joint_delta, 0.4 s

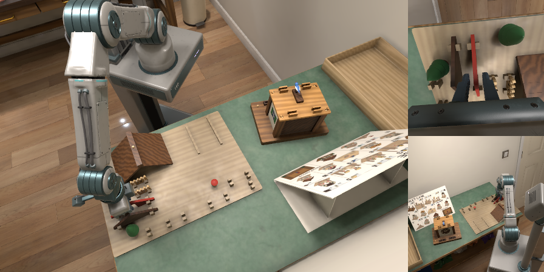R joints 72 47 1 86 0 47 -119, 242 -556 66, 1 0 -100, -73 68 0, 23. Torso joints 555. Base. Camera 583 -628 841, -24 43 -87, 92 39 -6

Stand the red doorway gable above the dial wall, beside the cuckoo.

R500501500498500501500477 B500500500
